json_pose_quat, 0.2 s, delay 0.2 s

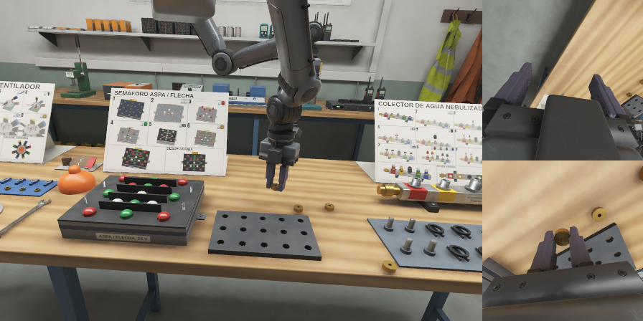R 196 -400 68, 0 0 -100, 71 -71 0, 24. L 461 -50 271, 0 0 -100, 0 -100 0, 94. Base. Camera -104 -979 399, 30 88 -38, 95 -30 4
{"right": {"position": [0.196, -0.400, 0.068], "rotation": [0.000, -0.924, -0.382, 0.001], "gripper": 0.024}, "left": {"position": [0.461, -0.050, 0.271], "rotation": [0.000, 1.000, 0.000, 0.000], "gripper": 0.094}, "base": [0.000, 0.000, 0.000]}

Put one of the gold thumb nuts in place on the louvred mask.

{"right": {"position": [0.128, -0.387, 0.110], "rotation": [0.000, -0.926, -0.378, 0.002], "gripper": 0.001}}
